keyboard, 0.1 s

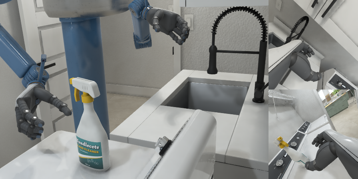R -280 381 873, 76 34 -55, -58 0 -81, 89, tips 21 11 177, 30 121 179, 5 122 178, -18 123 173, -39 126 155. L 145 182 1272, 0 35 -94, -98 -20 -8, 91, tips 21 -10 177, 30 -122 178, 6 -123 178, -17 -123 173, -39 -126 155. Camera 537, -2 32 95, 100 5 0

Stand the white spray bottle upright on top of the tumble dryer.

R> a3 r1 w2
